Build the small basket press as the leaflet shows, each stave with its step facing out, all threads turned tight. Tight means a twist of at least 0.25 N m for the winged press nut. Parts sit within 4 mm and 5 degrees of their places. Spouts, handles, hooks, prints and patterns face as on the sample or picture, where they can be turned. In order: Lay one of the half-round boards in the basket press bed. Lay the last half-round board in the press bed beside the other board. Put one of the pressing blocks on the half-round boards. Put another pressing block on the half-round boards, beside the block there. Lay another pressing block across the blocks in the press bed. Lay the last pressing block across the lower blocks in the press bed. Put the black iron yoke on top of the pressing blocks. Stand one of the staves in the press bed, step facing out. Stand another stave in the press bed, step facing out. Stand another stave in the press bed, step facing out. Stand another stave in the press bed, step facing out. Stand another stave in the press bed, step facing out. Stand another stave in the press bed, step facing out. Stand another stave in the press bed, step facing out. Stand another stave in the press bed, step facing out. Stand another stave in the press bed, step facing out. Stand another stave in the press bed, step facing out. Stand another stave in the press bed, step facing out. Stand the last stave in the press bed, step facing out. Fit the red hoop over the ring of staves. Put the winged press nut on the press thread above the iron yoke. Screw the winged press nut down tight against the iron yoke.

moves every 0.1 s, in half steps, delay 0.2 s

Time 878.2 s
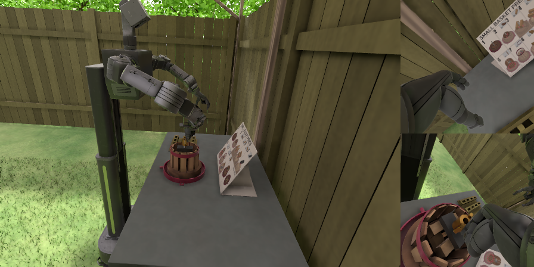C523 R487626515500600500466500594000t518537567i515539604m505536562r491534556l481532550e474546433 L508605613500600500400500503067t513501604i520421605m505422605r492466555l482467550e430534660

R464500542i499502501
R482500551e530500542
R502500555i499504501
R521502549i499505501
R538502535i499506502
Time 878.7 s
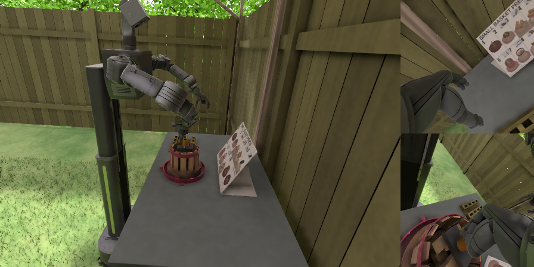C523 R478626520500600500466500594000t517537567i515537604m505536562r491534556l482532550e476546436 L508604613500600500400500503067t513501604i520421605m505422605r492466555l482467550e430534660

R548500519i499504501
R551500497i499504501
R548500478i500501500
R535500460i499502501
R521500448
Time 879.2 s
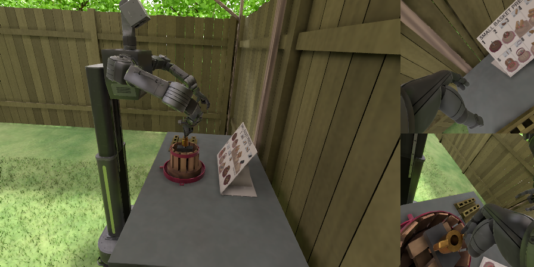C523 R486626527500600500466500594000t518537567i514542605m505536562r491534556l481532550e480548443 L508605613500600500400500503067t513501604i520421605m505422605r492466555l482467550e430534660

R501500444i500499500e478492463
R483502446i500498499
R463502457i500497499
R449502471i500497499
R441502491i501496499
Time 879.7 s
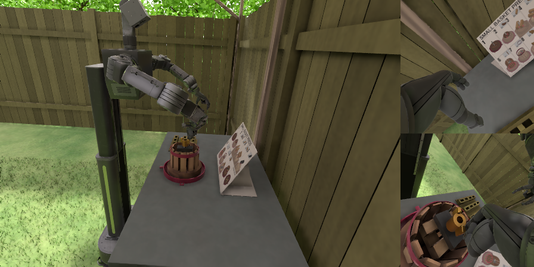C523 R491627517500600500466500594000t518537567i513546606m505536562r491534556l481532550e475547436 L508605613500600500400500503067t513501604i520421605m505422605r492466555l482467550e430534660

R442500511i500496499
R453500531i500497499
R467500545i500497499e525500534
R487502553i500499500
R506500554
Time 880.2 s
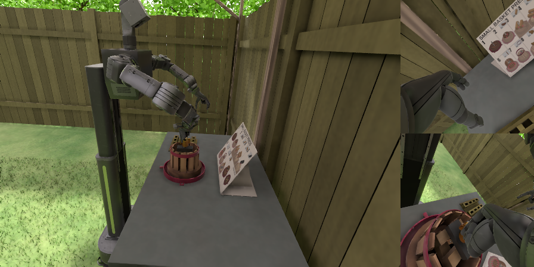C523 R480627516500600500466500594000t518537567i515538604m505536562r491534556l482532550e473547433 L508604613500600500400500503067t513501604i520421605m505422605r492466555l482467550e430534660

R525500545i499503501
R539500531i499504501
R549500511i499505502
R552500495
R545500473
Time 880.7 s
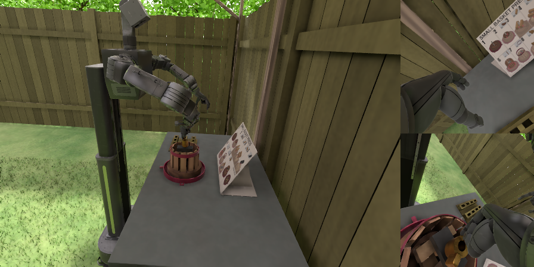C523 R482628526500600500466500594000t517537567i515537603m505536562r491534556l481532550e479548442 L508604613500600500400500503067t513501604i520421605m505422605r492466555l482467550e430534660

R534502458
R517500447
R499502444e478492463
R477500450i500498499
R460500460i500497499
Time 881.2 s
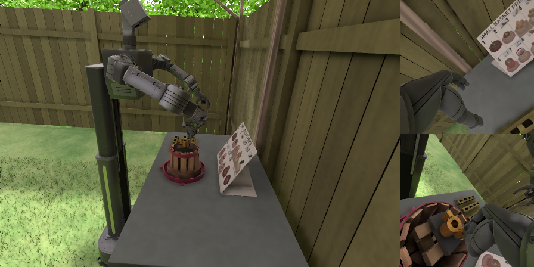C523 R491628521500600500466500594000t518537567i514543605m505536562r491534556l481532550e477550440 L508605613500600499400500503067t513501604i520421605m505422605r492466555l482467550e430534660

R449500477i500497499
R442502494
R447502515
R455502532i500501500
R473502545e525502534
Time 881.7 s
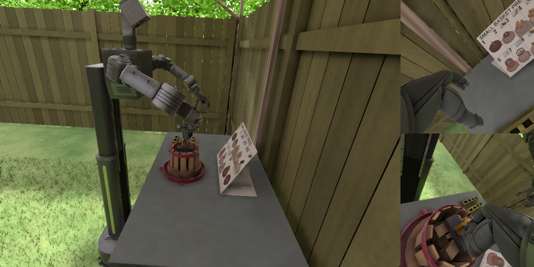C523 R484628514500600500466500594000t518537567i515539604m505536562r491534556l482532550e472547433 L508605613500600500400500503067t513501604i520421605m505422605r492466555l482467550e430534660

R489500554e532502545
R512500552i499505502
R530500544i499506502
R543500528
R550500509
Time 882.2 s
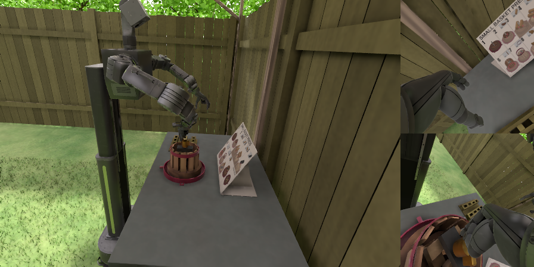C523 R479628523500600500466500594000t517537568i515537603m505536562r491534556l481532550e477548439 L508604613500600500400500503067t513501604i520421605m505422605r492466555l482467550e430534660

R550500488
R544500470
R529500454
R513500445
R492502445e477492461
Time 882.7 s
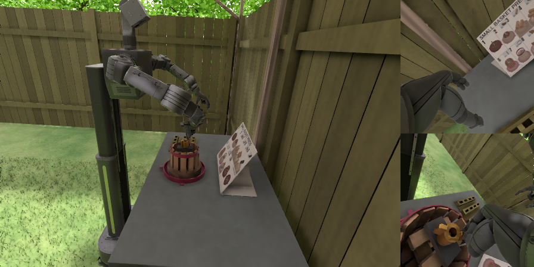C523 R489629525500600500466500594000t518537567i514542605m505536562r491534556l481532550e478550442 L508605613500600500400500503067t513501604i520421605m505422605r492466555l482467550e430534660

R474502451i500499500e478488463
R457502463
R446502478i500498499
R442502500
R447500520i500498499
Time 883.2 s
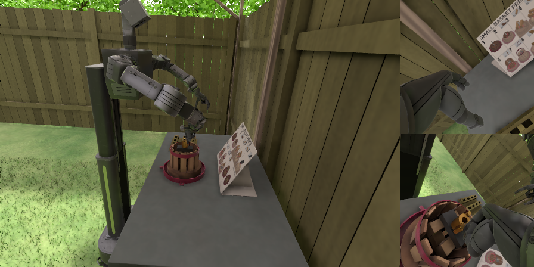C523 R488629515500600500466500594000t518537567i514543605m505536562r491534556l482532550e473549434 L508605613500600500400500503067t513501604i520421605m505422605r492466555l482467550e430534660

R461500532i499502501
R476500538
R488500536i499502501
R496500531
R502500522
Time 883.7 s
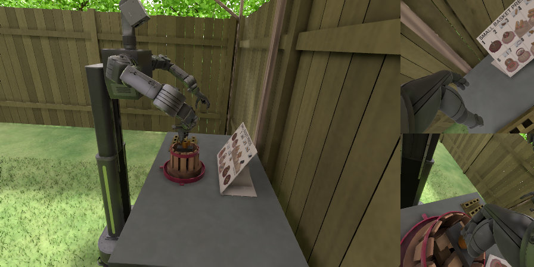C523 R478629518500600500466500594000t518537567i515539604m505536562r491534556l481532550e474549435 L508604613500600500400500503067t513501604i520421605m505422605r492466555l482467550e430534660

R503498514i499502501
Ri499503501
R500498500
R499500497i499503501
hold
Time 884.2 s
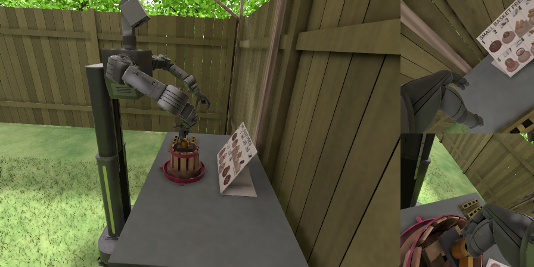C523 R479629523500600500466500594000t518537567i515539604m505536562r491534556l482532550e476550439 L508604613500600500400500503067t513501604i520421605m505422605r492466555l482467550e430534660

hold
R505500509
R512500518e515496521
R516500519e514500523
R514500514i499503501
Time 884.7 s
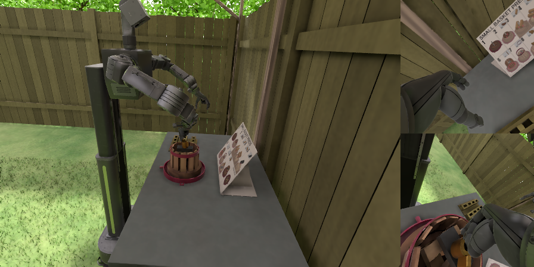C523 R479629524500600500466500594000t518537567i514540605m505536562r491534556l481532550e476550439 L508604613500600500400500503067t513501604i520421605m505422605r492466555l482467550e430534660

R512498509
R510498506
R513498505
R515498506i499506502
R516498504
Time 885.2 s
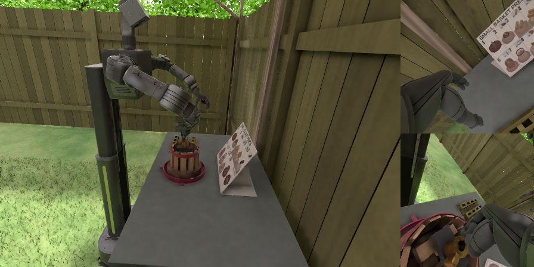C523 R481630526500600500466500594000t518537567i515538604m505536562r491534556l481532550e478550442 L507604613500600500400500503067t513501604i520421605m505422605r492466555l482467550e430534660

hold
R514498503i498507502
hold
Ri498507502
hold
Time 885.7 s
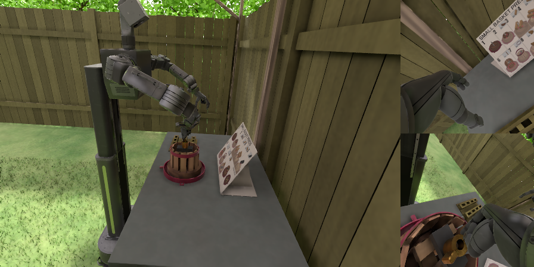C523 R482630526499600500466500594000t518537567i515539604m505536562r491534556l481532550e478550443 L507604612500600500400500503067t513501604i520421605m505422605r492466555l482467550e430534660

Ri498508502
Ri497508502
R516498504
R517498505
Ri497509502
R517498505
hold
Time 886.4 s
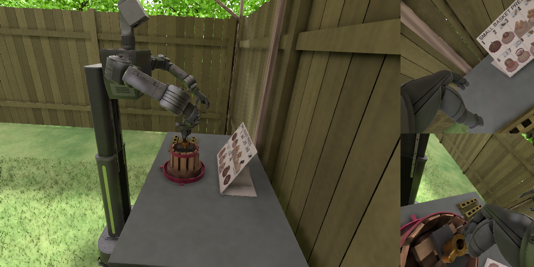C523 R482630526499600500466500594000t518537567i515539604m505536562r491534556l481532550e478551443 L507604612500600500400500503067t513501604i520421605m505422605r492466555l482467550e430534660

hold
R509496506i497510502
R500496504
R496496500
R491496496i497510502
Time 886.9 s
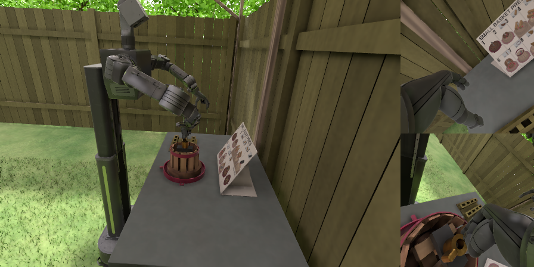C523 R482630526499600500466500594000t518537567i515539604m505536562r491534556l481532550e478551443 L507604612500600500400500503067t513501604i520421605m505422605r492466555l482467550e430534660

R488496493
R486494492
R488482493i499501500
R491464494i500496499
R493446497i501495499e503466488
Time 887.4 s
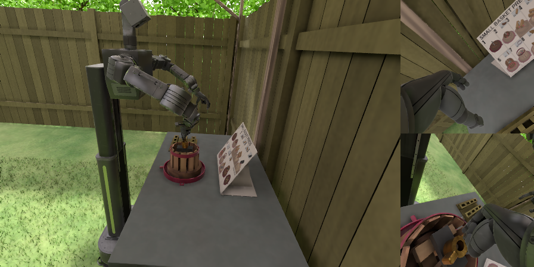C523 R481629526500600500466500594000t518537567i513546606m505536562r491534556l482532550e478550441 L508605613500600500400500503067t513501604i520421605m505422605r492466555l482467550e430534660

R490434498e503456486
R471426501i500498499
R451422504
R438424505
R436430504i500499500
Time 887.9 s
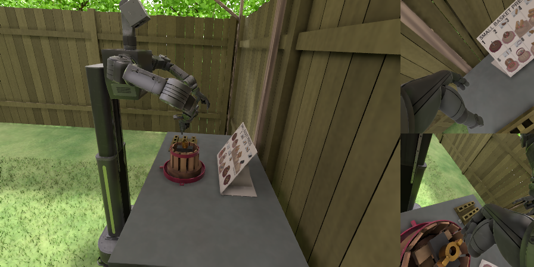C523 R479617526500600500466500594000t518537567i514541605m505536562r491534556l481532550e478542438 L508605613500600500400500503067t513501604i520421605m505422605r492466555l482467550e430534660

R445442504i500498500
R456456502i500499500
R474474500i500501500
Ri500501500
hold
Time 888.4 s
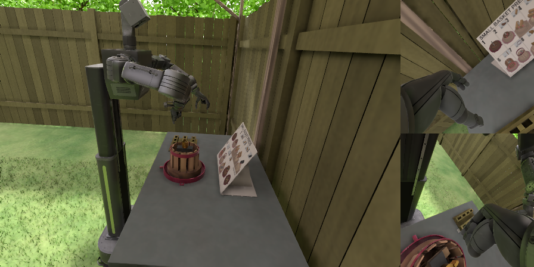C523 R467603527501600500466500594000t518537567i515539604m505536562r491534556l482532550e477535436 L508604613500600500400500503067t513501604i520421605m505422605r492466555l482467550e430534660

R496500499
Ri500501500
Ri500502501
Rt500501506i499509503m500500503
Rt499494523i498525504m499504518
Rt497474535i502535503m499523536
